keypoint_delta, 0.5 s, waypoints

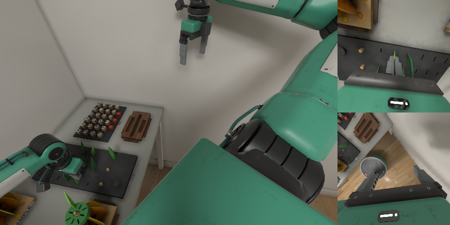R 91 253 546, 0 100 0, 67 0 74, 110. L -366 612 245, 0 100 0, -98 0 19, 2. Base. Camera 655, 0 71 70, 100 0 0

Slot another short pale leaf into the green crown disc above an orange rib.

R500500500500500500500500500 L499408479504500491495500507 B500500500
